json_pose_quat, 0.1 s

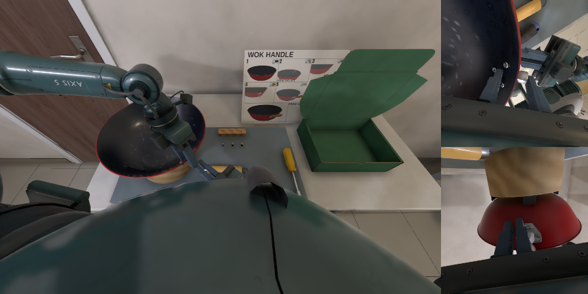R 312 122 935, 52 85 -6, -85 51 -13, 7. L 298 148 990, -16 -30 -94, -45 -83 34, 41. Base. Head 12 55. Camera 100 15 1364, 56 12 -82, 21 -98 0
{"right": {"position": [0.312, 0.122, 0.935], "rotation": [0.618, -0.397, 0.612, 0.293], "gripper": 0.007}, "left": {"position": [0.298, 0.148, 0.990], "rotation": [0.167, 0.955, -0.241, -0.041], "gripper": 0.041}, "base": [0.000, 0.000, 0.000], "head": [0.210, 0.961]}

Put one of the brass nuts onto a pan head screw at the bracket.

{"right": {"position": [0.302, 0.136, 0.939], "gripper": 0.000}, "left": {"rotation": [0.168, 0.955, -0.241, -0.041], "gripper": 0.040}}
